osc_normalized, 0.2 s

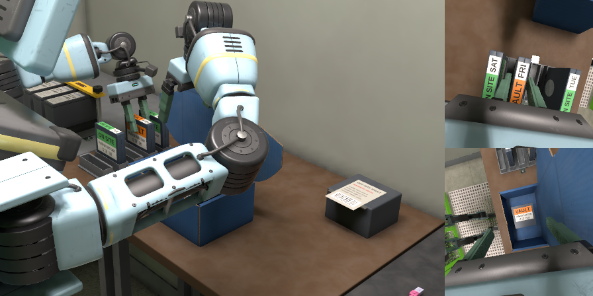R 541 13 256, -1 33 -94, 100 4 1, 110. L 630 320 91, 1 -35 -94, -100 -3 -1, 32. Base. Camera -198 -926 733, 60 67 -43, 75 -66 2

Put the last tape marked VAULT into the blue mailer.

[0.000, 0.000, 0.000, 0.000, 0.000, 0.000, -1.00, 0.000, 0.000, 0.000, 0.000, 0.000, 0.000, 1.00, 0.000, 0.000, 0.000]
